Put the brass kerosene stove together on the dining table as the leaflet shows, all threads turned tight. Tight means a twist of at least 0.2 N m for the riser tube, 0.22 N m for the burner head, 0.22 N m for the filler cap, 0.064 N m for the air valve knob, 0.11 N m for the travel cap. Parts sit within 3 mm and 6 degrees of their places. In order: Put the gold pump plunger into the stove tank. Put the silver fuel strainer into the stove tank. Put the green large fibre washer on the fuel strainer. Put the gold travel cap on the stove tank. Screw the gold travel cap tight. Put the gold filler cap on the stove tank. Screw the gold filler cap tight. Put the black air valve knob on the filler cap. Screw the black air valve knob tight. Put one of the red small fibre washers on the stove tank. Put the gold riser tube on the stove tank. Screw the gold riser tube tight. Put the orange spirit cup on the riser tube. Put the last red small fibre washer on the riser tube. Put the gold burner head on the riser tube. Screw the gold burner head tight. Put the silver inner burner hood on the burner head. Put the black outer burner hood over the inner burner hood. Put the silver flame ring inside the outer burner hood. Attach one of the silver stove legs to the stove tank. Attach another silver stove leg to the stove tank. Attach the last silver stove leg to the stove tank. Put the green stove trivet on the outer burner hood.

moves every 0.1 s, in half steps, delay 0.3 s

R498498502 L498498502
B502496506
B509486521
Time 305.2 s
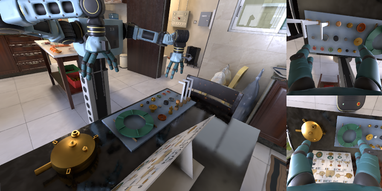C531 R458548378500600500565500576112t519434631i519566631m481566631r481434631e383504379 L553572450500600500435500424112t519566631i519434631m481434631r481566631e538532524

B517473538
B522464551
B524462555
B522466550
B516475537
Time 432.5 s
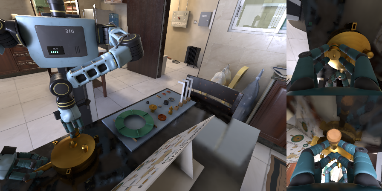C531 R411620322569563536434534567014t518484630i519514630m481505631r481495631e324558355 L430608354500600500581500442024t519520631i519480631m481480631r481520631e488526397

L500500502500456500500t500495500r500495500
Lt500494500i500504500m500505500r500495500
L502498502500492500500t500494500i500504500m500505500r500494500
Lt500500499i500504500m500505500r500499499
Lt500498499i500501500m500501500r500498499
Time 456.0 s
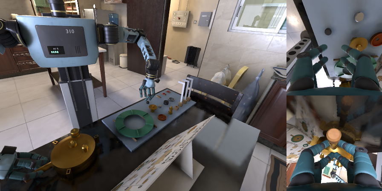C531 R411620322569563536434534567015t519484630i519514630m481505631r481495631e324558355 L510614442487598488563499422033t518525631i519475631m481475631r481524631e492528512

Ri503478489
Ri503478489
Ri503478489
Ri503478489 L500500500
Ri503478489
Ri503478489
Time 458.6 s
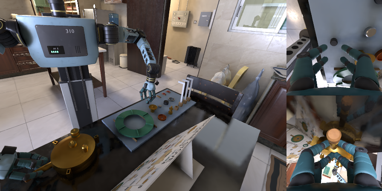C531 R411620322569563536434534567015t519484630i519514630m481505631r481495631e324558355 L511621446487598488569501427033t518525631i519475631m481475631r481524631e491529513

Ri503478489 L496528503e528486482
Ri503478489 L498524502e529482480
Ri503478489 L498516502e520490485
Ri503478489 L498508502498500500500e511496490
Ri503478489
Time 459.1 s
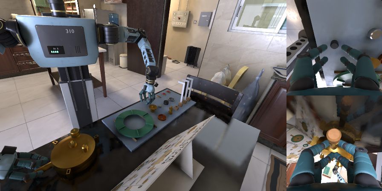C531 R411620322569563536434534567015t519484630i519514630m481505631r481495631e324558355 L511625446488599488569500428033t518525631i519475631m481475631r481524631e494528511

Ri503478489
Ri503478489 Lt500495500i500505500m500505500r500494500
Ri503478489
Ri504478489 Lt500495500m500505500
Ri504478489 Lt500498499i500503499m500503499r500496499
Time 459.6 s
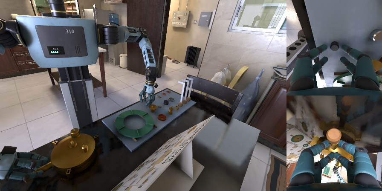C531 R411620322569563536434534567015t519484630i519514630m481505631r481495631e324559355 L511627446488598488569500428033t518525631i519476631m481475631r481524631e496526510

Ri504478489 Lt500494498i500508497m500508497r500491497
Ri504478489 Lt500493498i500510497m500510497r500489497
Ri504478489 L500500500r500491497
Ri504478489 Li500508498m500506499
Ri504478489 Lt500495499
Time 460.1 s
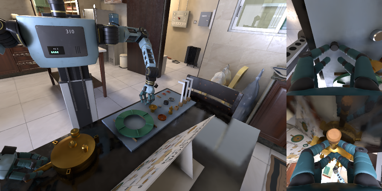C531 R411620322569563536434534567015t519484630i519514630m481505631r481495631e324559355 L511627446487598488569500428019t518518630i519483630m481484630r481515630e496526510

Ri504478489 Li500508498r500498500
Ri504478489 Lt500494499
Ri504478489
Ri504478489
Ri504478489
Ri504478489 L498498502
Ri504478489 L498490502
Ri504478489 L498476500i500510497m500501500
Ri504478489 L494456487
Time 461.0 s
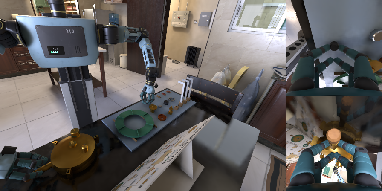C531 R411620322569563536434534567015t519484630i519514630m481505631r481495631e324559355 L511627446488598488569500428017t518517631i519483630m481491628r481507628e496526510

Ri504478489 L489440467500498500500
Ri504478489 L479434436500494500500
Ri504478489 L469436409500490500500e534510471
Ri504479489 L462442390500488500500e554518450
Ri504478489 L458448385500488500500
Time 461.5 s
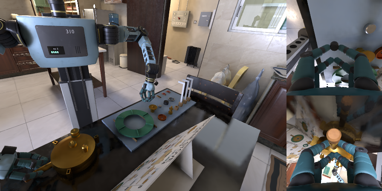C531 R411620322569563536434534567015t519484630i519514630m481505631r481495631e324559355 L510619443488598488570500428017t518517631i519483630m481492628r481507628e495525511

Ri504478489 L451456382500486500500
Ri504479489 L447460382500486500500
Ri504479489 L441462383498484500500
Ri504479489 L437464384498484500500
Ri504479489 L434466386498482502500
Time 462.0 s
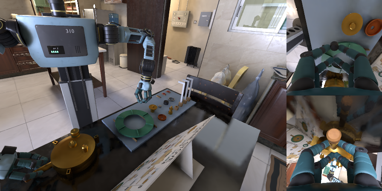C531 R411620322569563536434534567015t519484630i519514630m481505631r481495631e324558355 L502608419489599487576500435017t518517631i519483630m481492628r481507628e506527500

Ri504479489 L428468389498482502500
Ri504479489 L423468394498482500500
Ri504479489 L417468396498482500500e516470350
Ri504479489 L410468402498482500500e501468348
Ri504479489 L406468406498482502500e488468354
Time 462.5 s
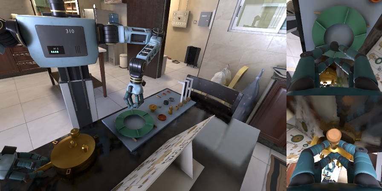C531 R411620322569563536434534567015t519484630i519514630m481505631r481495631e324558355 L489601395491599486583500445017t518517631i519483630m481492628r481507628e520523473

Ri504479489 L401468411498482502500
Rt499513495i504479489 L397470415496482503500
Ri504479489 L390472420496482503500
Ri504479489 L387474425496484503500
Ri504479489 L383476431498484502500e433488384
